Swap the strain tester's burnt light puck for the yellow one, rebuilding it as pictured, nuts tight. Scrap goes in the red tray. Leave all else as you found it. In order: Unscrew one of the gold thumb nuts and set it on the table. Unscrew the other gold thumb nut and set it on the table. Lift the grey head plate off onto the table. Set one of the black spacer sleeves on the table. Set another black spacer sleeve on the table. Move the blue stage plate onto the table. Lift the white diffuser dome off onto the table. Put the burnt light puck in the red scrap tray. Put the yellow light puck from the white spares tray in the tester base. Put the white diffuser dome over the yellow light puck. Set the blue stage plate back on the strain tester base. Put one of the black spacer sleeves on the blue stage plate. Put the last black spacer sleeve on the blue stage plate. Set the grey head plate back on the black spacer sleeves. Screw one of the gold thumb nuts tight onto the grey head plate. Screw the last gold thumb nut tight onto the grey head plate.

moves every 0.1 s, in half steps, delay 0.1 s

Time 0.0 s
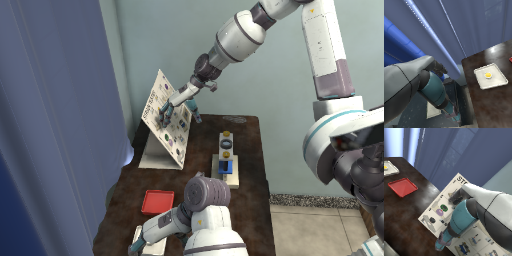C536 R485694530500600499401500484119t521486652i530630654m506630655e587561513 L476700382500600500599500517119t521514652i530370654m506370654e526698288

hold
R500498500 L500496500
R500490500e501490498 L500490500e501488498
R500480500e503482499 L500480500e503478499
R500470500e503472502 L500470500e504472500
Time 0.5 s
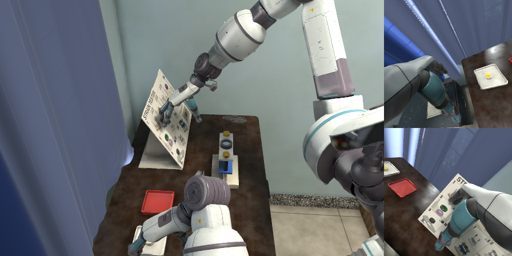C536 R485692529500600499401500484119t521486652i530630654m506630655e587560513 L475698382500600500599500517119t521514652i530370654m506370654e525697288

R502464501e503466502 L502464501e507468504
R502456501e504460500 L500456500e507462504
R500450500e505456496 L500450500e504460505
R498446499e505454491 L500446500499500502500e502458508
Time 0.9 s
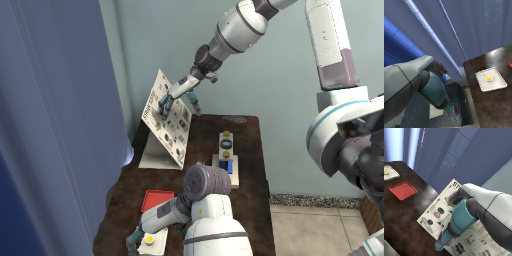C536 R486683530500600499401500484119t521486652i530630654m506630655e588553513 L475689382500600500599500517119t521514652i530370654m506370654e526690289

R498452499499500502500e505458496 L500452500e503460506
R500458500e503462499 L500458500e505462503
R500460500e503462499 L500460500e505464503
R500458500e505460498 L500456500e504464505
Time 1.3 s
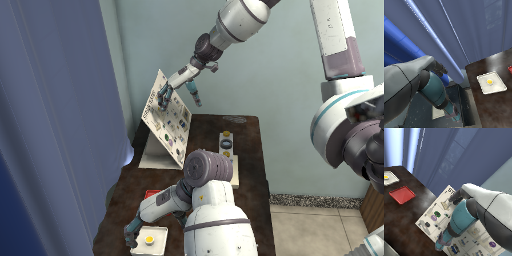C536 R486673530499600499401499484119t521486652i530630654m506630655e589543512 L476679382500600499599501517119t521514652i530370654m506370654e527681290

R501460498e504462500 L500458500e505464503
R501462498e503462502 L500460500e507464504
R500458500e502460501 L500458500e507464504
R499458502e502458501 L500458500e507462504
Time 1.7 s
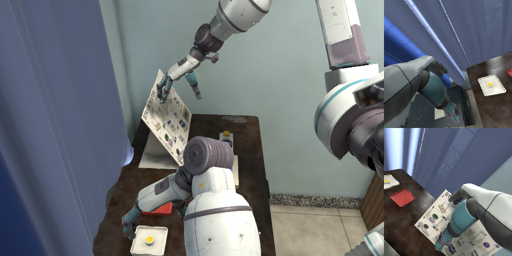C536 R486664529499600499401499484119t521486652i530630654m506630655e590535512 L476669382500600499599500517119t521514652i530370654m506370654e528673291

R500456500e503458499 L500456500e507462504
R500456500e503458499 L500458500e509464505
R500454500e503456499 L500454500e509464505
R500458500e502458501 L500456500e511462504
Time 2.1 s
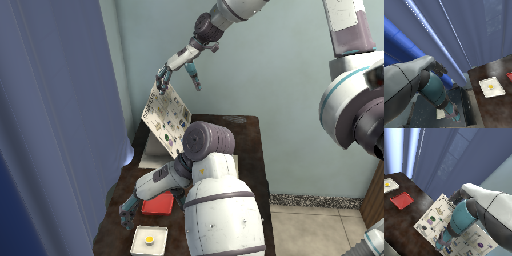C536 R486654530500600499401499484119t521486652i530630654m506630655e591526512 L476660382500600499599500517119t521514652i530370654m506370654e530665292

R500456500501500503500e502458501 L500456500e511462504
R500456500e504456500 L500454500501500503500e513462505
R500454500500500500500e502456501 L500454500e513460505
R500456500e501458503 L502458501e515460506
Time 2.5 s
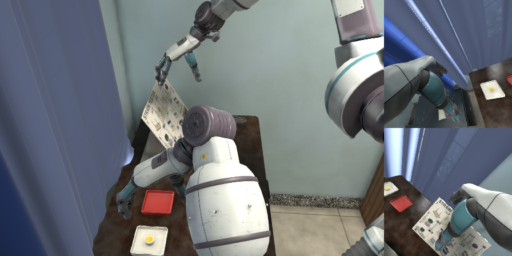C536 R485644530498600499401498484119t521486652i530630654m506630655e591517512 L475650382499600500599501517119t521514652i530370654m506370654e532656293

R501460498e503458504 L502458501e517458507
R502460501e504458505 L500458500e518458508
R502458501e503458504 L500458500e521458507
R500458500e503458504 L500460500e523458508
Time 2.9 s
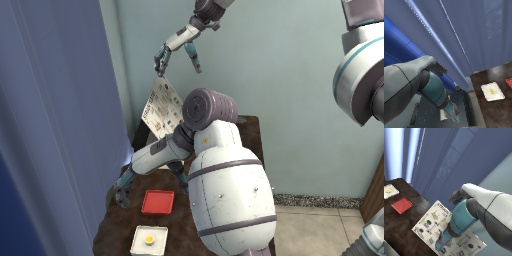C536 R486635530499600499401499484119t521486652i530630654m506630655e592507513 L475640382499600500599501517119t521514652i530370654m506370654e536647295

R500460500e501460503 L500462500e525460509
R500466500e499462502 L500466500e528464511
R498472499e497468505 L500474500500500500500e532466509
R498482499e496474507 L498484499e535472508
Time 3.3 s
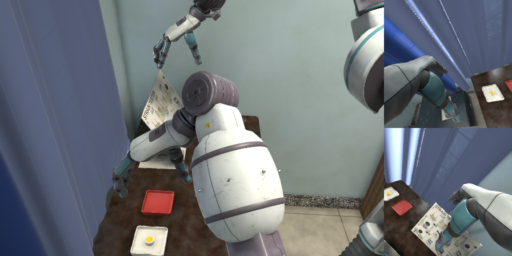C536 R486627530499600499401499484119t521486652i530630654m506630655e592499513 L476632383499600500599501517119t521514652i530370654m506370654e541639297

R500494500501500498500e492486502 L498496499499500497500e525492512
R498504499 L500506500e514512512
R498506499501500498500 L500510500501500498500
hold
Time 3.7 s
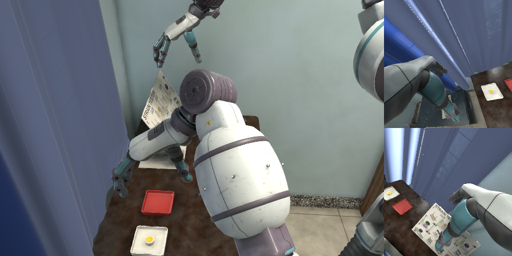C536 R486627530500600499401500484119t521486652i530630654m506630655e590496514 L476633382501600499599499517119t521514652i530370654m506370654e547637299

R500490500
hold
hold
E514502
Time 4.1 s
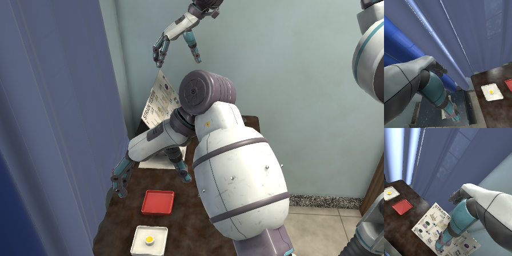C536 R486626529500600500401500484119t521486652i530630654m506630655e590496513 L476632382501600500599499517119t521514652i530370654m506370654e546637299

E541506
E575512
E605516
E623519
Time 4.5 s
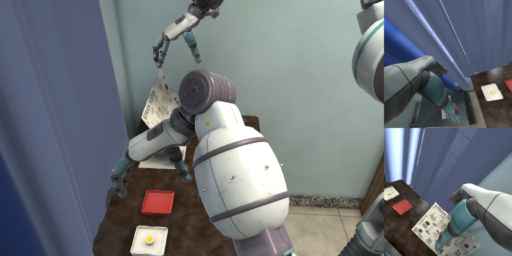C536 R485626530500600500401500484119t521486652i530630654m506630655e590496514 L475632382501600500599499517119t521514652i530370654m506370654e546637299

E625519
E610517
E580513
hold
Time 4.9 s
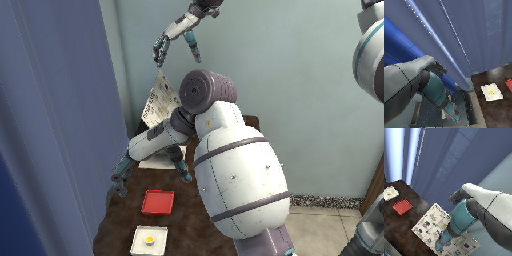C536 R486626530500600500401500484119t521486652i530630654m506630655e590495513 L476632382500600500599500517119t521514652i530370654m506370654e546637299

hold
hold
hold
hold
hold
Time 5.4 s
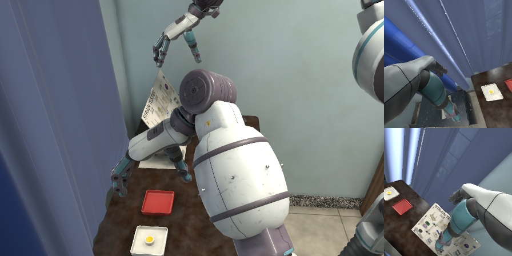C536 R486626530500600500401500484119t521486652i530630654m506630655e590495513 L476632382500600500599500517119t521514652i530370654m506370654e546637299

hold
B499499500
B498496500
B495491500
B491485500
B488480500
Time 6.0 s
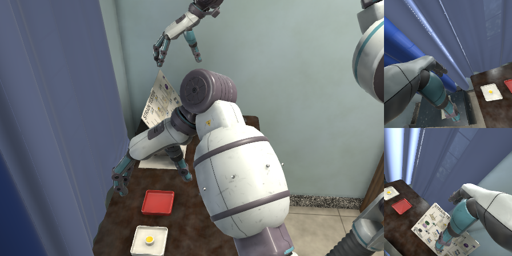C536 R486626531500600500401500484119t521486652i530630654m506630655e591495515 L476632384501600500599499517119t521514652i530370654m506370654e547637301

B486476500
B483473500
L500500502 B481469500
B480467500
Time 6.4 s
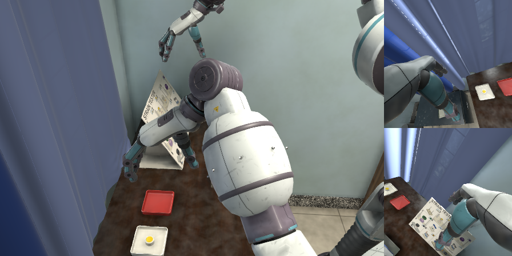C536 R491626542500600500401500484119t521486652i530630654m506630655e595495526 L480632395500600500599500517119t521514652i530370654m506370654e551637312

B479465499
B478464499
B478463500
B478463500
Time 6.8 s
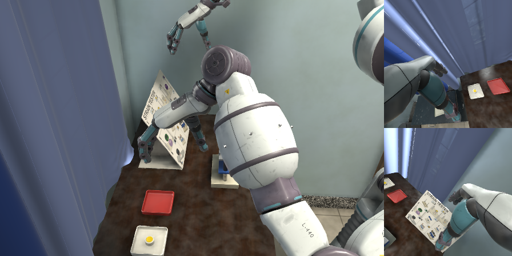C536 R497626559500600500401500484119t521486652i530630654m506630655e602495543 L487632412501600500599500517119t521514652i530370654m506370654e558637329

B479464500
B480467500
B482469500
B483472500
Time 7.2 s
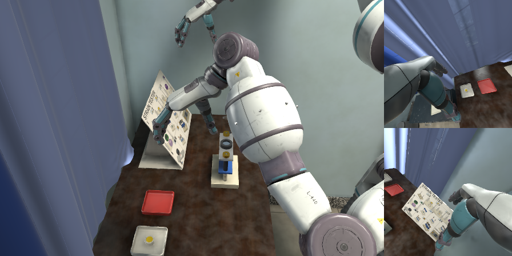C536 R504626576500600500401500484119t521486652i530630654m506630655e608495559 L494632429500600500599500517119t521514652i530370654m506370654e564637345

B486476500
B488481500
B491485499
B494490500
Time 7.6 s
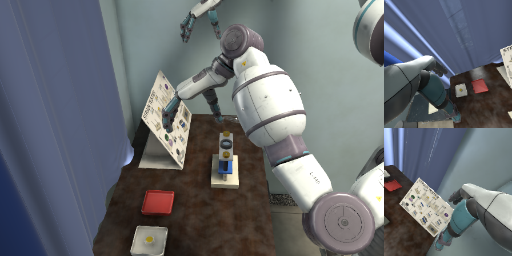C536 R509626588500600499401500484119t521486652i530630654m506630655e613495571 L498632441500600500599500517119t521514652i530370654m506370654e569637357

B497495500
hold
hold
hold
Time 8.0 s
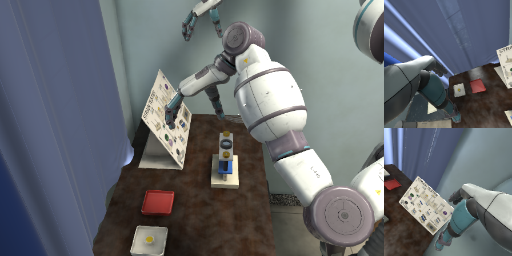C536 R510626591500600500401500484119t521486652i530630654m506630655e614495574 L500632444500600500599500517119t521514652i530370654m506370654e570637360

R500500500
hold
hold
hold
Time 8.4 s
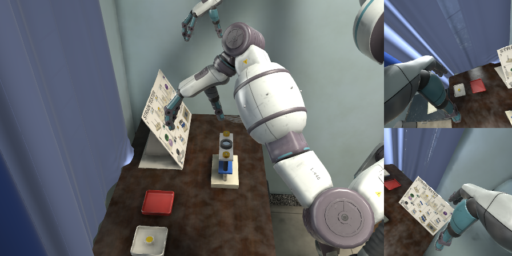C536 R510626590500600500401500484119t521486652i530630654m506630655e614495574 L499632443500600500599500517119t521514652i530370654m506370654e570637360

hold
hold
Li499500500m500503500
Li497500500m500524497
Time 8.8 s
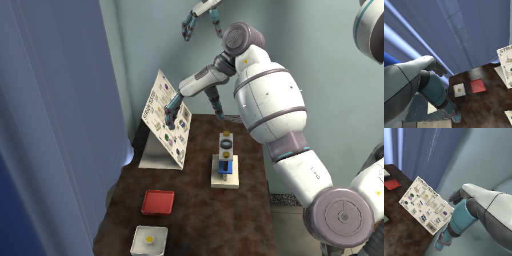C536 R510626590500600500401500484119t521486652i530630654m506630655e614495574 L499632443500600500599500517119t521514652i530370654m506370654e570637360

Li494500500m501557479
Li493500499m502568451
Lm502547445
Lm502519461
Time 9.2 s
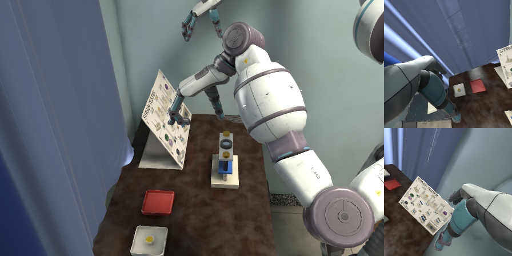C536 R510626590500600500401500484119t521486652i530630654m506630655e614495574 L499632443500600500599500517094t521514652i524372653m507427633e570637360

hold
Lm500501495
Lt500499500i499501500
L504508509t500496501i499504500m500500499e499492496
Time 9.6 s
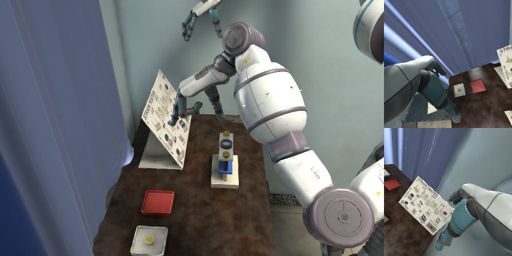C536 R510626590500600500401500484119t521486652i530630654m506630655e614495574 L499632443500600500599500517083t521514652i522374654m508446594e570637360

L508518525500502500500t500493501i500507500e496482491
L515532544500506500500t500491501i500507499e493470487
L523546558500506500500t500490501i500507499e492482500
L528556569500506500500t500490500i500507499e495510522
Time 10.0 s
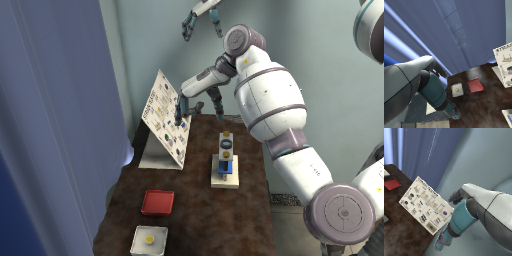C536 R510626590500600500401500484119t521486652i530630654m506630655e614495574 L501636448500600500599500515071t522507653i522384655m508446593e569633359

L531564579502508499500t500489500i500508500e498532540
L530564583502508501500t500489500i500510500
L530562583501508502500t500489500i500511500e496526542
L532564583500508500500t500489500i500511500e485490531
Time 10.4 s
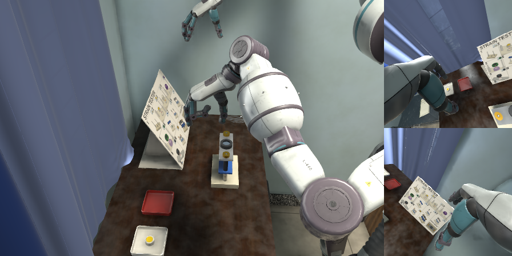C536 R510626590500600500401500484119t521486652i530630654m506630655e614495574 L507649465500600500600500510053t522493653i521394655m508446593e568638366

L531564581500508500500t499490500i500511500e477468524
L533564580502508499500t500490500i501511500e484490535
L533566580502508499500t500491500i500505500e496522549
L532566583502510501500t500491500i500505500e502534555
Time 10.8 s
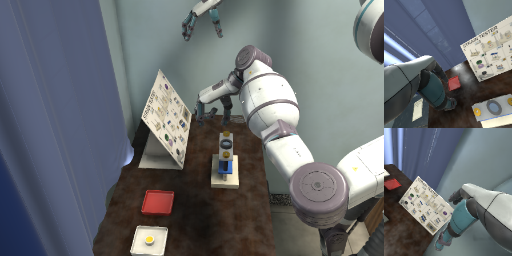C536 R510626590500600500401500484119t521486652i530630654m506630655e614495574 L514663483499600499600501504034t521481653i522408655m509446593e564635374

L530562583502510501500t500496499i501507499m500500499e505532559
L531564581500508500500t500501500i500501500m500500501e505532561
L531564581501508502500t500499500i500500501m500500501e508532562
L530560575502508501500t500495500i500504500m500500501e509530558
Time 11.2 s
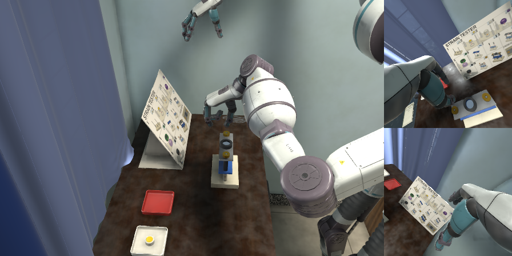C536 R510626590500600500401500484119t521486652i530630654m506630655e614495574 L520677501499600499600501497024t521474653i523414654m509446592e565642387

L525554566502506501500t502480496i503519495m500500497e509524551
L519542551502504501500t500499500i500499500m500500499
L513526536500504500500i499493501
L509516518t499509502m500500502
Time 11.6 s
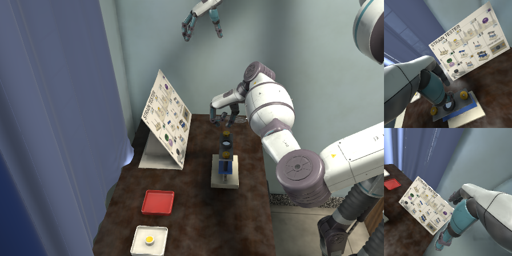C536 R510626590500600500401500484119t521486652i530630654m506630655e614495574 L525688515498600500600502493007t523462651i524424652m509446591e566647398

L504506507
L500500500502500501500
hold
L500500500
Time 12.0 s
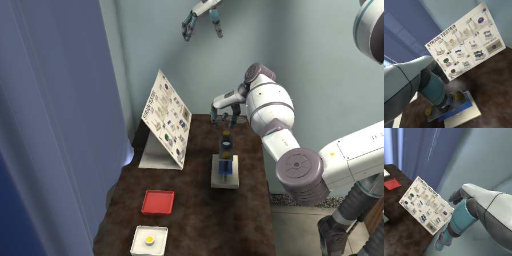C536 R510626590500600500401500484119t521486652i530630654m506630655e614495574 L527691518498600500600502492022t521471653i522413655m509446593e567648400

hold
hold
hold
L510508506
L519518511
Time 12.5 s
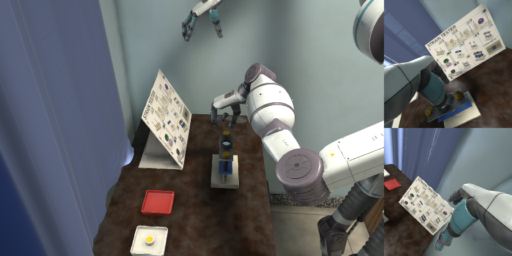C536 R510626590500600500401500484119t521486652i530630654m506630655e614495574 L527691518498600500600502492022t521472653i522413655m509446593e567649400

L519532511
L512542507
L505542505e509514502
L503530503t500496500i500502500e505506503
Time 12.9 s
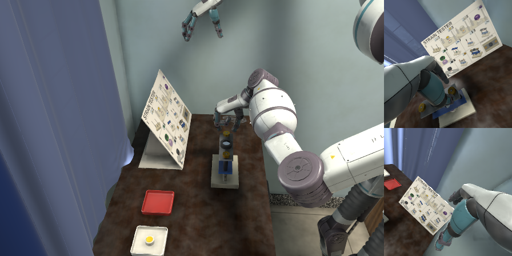C536 R510626590500600500401500484119t521486652i530630654m506630655e614495574 L530698520498600500600502492022t521472653i522413655m509446593e569652402

L510516514t500497500i500501500e504506514
L518506520t501489498i501510498m500500498e503506520
L512500489t500498500i500502500m500500499e501504489
L497498455t500497499i500503499e501500454
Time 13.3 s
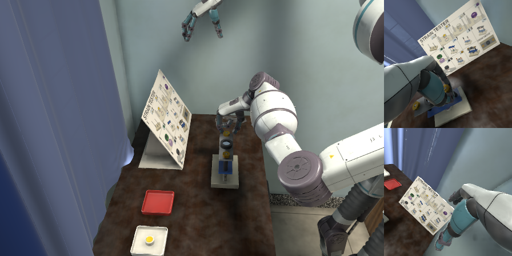C536 R510626590500600500401500484119t521486652i530630654m506630655e614496574 L532701523498600500600502492014t522465653i523416654m509446592e570654405

L481500457t501490497i502513497m500500498e499496463
L469502485t501480494i503524493m500500496
L478498528t502481495
L498500556t500510502i498490503m500500503
